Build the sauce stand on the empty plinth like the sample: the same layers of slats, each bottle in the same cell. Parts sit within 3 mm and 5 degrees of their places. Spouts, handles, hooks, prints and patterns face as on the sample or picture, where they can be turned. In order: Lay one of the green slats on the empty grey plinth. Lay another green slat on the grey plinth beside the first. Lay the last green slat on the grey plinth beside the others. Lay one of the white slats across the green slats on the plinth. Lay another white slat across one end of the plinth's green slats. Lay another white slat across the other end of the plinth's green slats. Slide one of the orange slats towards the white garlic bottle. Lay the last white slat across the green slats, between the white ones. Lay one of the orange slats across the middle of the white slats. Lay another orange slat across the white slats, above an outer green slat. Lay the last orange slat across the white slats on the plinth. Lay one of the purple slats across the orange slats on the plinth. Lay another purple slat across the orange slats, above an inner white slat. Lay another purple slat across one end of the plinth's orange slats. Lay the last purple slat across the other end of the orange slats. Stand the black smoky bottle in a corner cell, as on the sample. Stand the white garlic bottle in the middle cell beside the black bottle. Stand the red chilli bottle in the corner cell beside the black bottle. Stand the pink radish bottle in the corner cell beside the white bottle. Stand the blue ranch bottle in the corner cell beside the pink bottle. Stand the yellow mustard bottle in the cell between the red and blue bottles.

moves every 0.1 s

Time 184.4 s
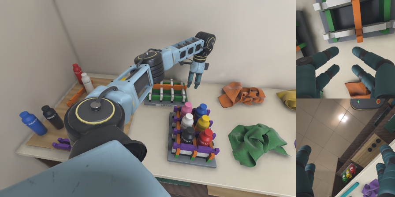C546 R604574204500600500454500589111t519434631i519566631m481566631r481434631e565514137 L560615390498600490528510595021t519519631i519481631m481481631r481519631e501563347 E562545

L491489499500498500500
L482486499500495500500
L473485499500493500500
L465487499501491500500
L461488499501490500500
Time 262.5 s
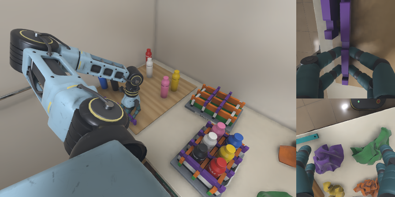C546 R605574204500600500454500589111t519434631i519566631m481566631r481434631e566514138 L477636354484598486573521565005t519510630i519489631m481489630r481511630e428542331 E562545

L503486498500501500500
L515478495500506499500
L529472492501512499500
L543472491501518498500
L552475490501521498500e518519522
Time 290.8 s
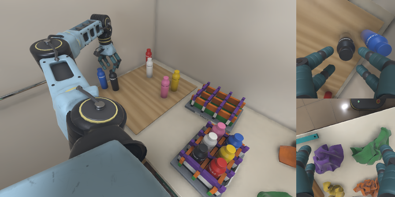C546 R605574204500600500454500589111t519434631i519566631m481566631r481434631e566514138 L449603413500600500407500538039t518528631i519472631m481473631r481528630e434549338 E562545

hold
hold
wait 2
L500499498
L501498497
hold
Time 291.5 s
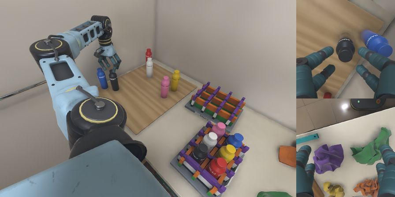C546 R605574204500600500454500589111t519434631i519566631m481566631r481434631e566514138 L449603413500600500407500538039t518528631i519472631m481473631r481528630e434549338 E562545

hold
hold
hold
L500503499
L499508499
L499516498
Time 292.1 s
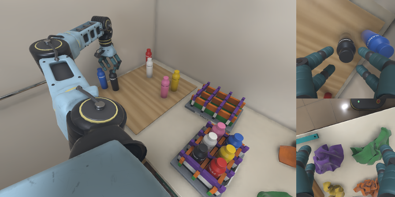C546 R605574204500600500454500589111t519434631i519566631m481566631r481434631e566514138 L449604413500600500407500538039t518528631i519472631m481473631r481528630e434549338 E562545

L499521498
L499524499500499500500
L499524499
L499520499
L499514498
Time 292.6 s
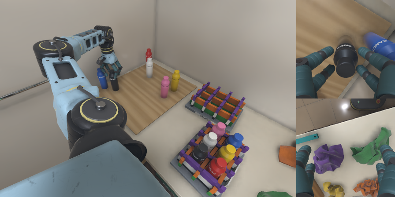C546 R605574204500600500454500589111t519434631i519566631m481566631r481434631e566514138 L449614413500600500407500537039t518528631i519472631m481473631r481528630e434550338 E562545

L499508498
hold
L500500498
hold
hold
Lt500496500i500505500m500504500r500496500
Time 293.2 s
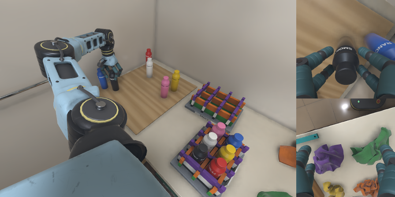C546 R605574204500600500454500589111t519434631i519566631m481566631r481434631e566514138 L449616413500600500407500537039t518528631i519472631m481473631r481528630e435551338 E562545

hold
Lt500496500i500505500m500504500
Lt500496500i500505500m500504500r500496500
Lt500496500i500505500m500504500
Lt500496500i500505500m500499500r500501500
Lt500498500i500504499m500504499r500497500
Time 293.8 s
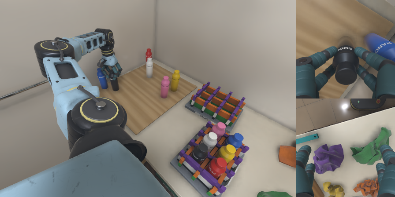C546 R605574204500600500454500589111t519434631i519566631m481566631r481434631e566514138 L449616413500600500407500537026t518522631i519479631m481477631r481524631e435551338 E562545

Lt500493498i500512496m500513496r500488497
Lt500490497i500516494m500518495r500482495
Lm500516495
L499498499t500491497r500484495
L499492499i500514495
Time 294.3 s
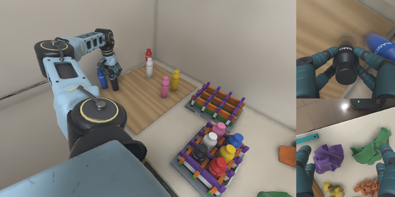C546 R605574204500600500454500589111t519434631i519566631m481566631r481434631e566514138 L449616413500600500407500537023t519520631i519481631m481479631r481523631e435551338 E562545

L500484499e498502498
L500469498t500492497
L500457498
L499450498t500491497i500515494m500516494r500483494
L499448498t500490496i500517493m500518493r500481493
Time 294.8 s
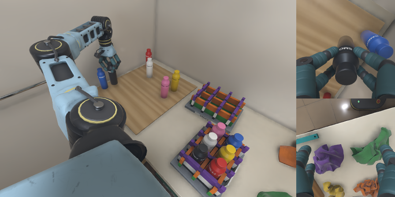C546 R605574204500600500454500589111t519434631i519566631m481566631r481434631e566514138 L449602413500600500407500537022t519520630i519481631m481479631r481523631e434550338 E562545

L500451498t500488496i500519492m500521492r500479492
L500454499i500520492r500478492
L500458499m500521492
L500462498
L500466498
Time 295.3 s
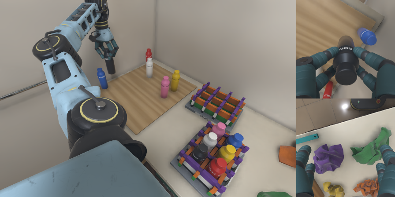C546 R605574204500600500454500589111t519434631i519566631m481566631r481434631e566514137 L449583413500600500407500537021t519519630i519482630m481479631r481522631e437548340 E562545

L500470498
L500475498
L500481498
L500488498
hold
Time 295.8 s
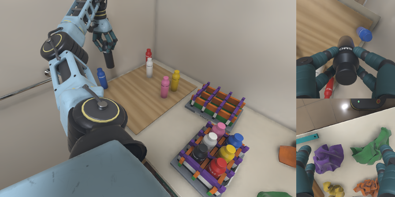C546 R605574204500600500454500589111t519434631i519566631m481566631r481434631e566514137 L449575413500600500407500537021t519519630i519482630m481479631r481522631e440548342 E562545

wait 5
Li501520492m501521492r501478491
hold
hold
B499501497
B496505489
B492510476
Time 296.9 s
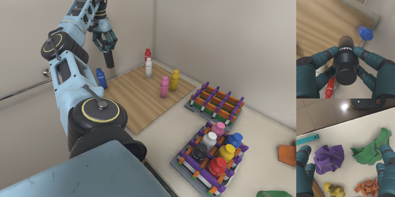C546 R604575204500600500454500589111t519434631i519566631m481566631r481434631e566514138 L449575413500600500407500537021t519519630i519482630m481480631r481522630e440548342 E562545

L497499498 B488516463
B484521452
L497500499 B481525443
B478528436
B477530430
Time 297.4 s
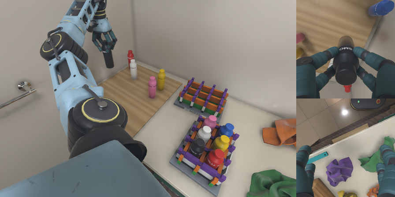C546 R604574204500600500454500589111t519434631i519566631m481566631r481434631e566514138 L449575413500600500407500537021t519519630i519482630m481480631r481522630e440548342 E562545

B476532426
B476533424
B476533424
Lt499489496i501519492m501521491r501478491 B477532427
Li501519492m501521491r501478491 B478529432
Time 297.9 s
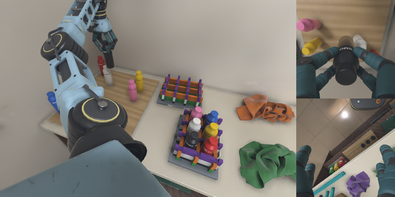C546 R605574204500600500454500589111t519434631i519566631m481566631r481434631e567514138 L449575413500600500407500537021t519519630i519482630m481480630r481522630e441548342 E562545

Li501519492m501521491r501478491 B480526439
Li501519492m501521491r501478491 B483522448
Li501519492m501521491r501478491 B486518458
Li501519492m501521491r501478491 B490513470
Li501519492m501521491r501478491 B494508482
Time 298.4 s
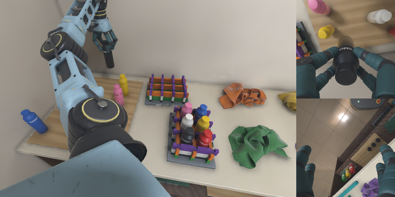C546 R605574204500600500454500589111t519434631i519566631m481566631r481434631e567514137 L449575413500600500407500537021t519520630i519482630m481479630r481522630e441548342 E562545

Li501519492m501521491r501478491
Li501519492m501521491r501478491
Li501519492m501521491r501478491
Li501519492m501521491r501478491
Li501519492m501521491r501478491
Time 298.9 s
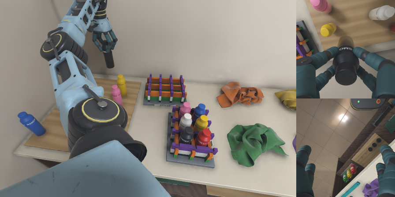C546 R605575204500600500454500589111t519434631i519566631m481566631r481434631e566514138 L449575413500600500407500537021t519520630i519482630m481479630r481522630e440548342 E562545

Li501519492m501521491r501478491
Li501519492m501521491r501478491
Li502519492m502521491r501478491
Li502519492m502521491r502478491
Li502519492m502521491r502478491
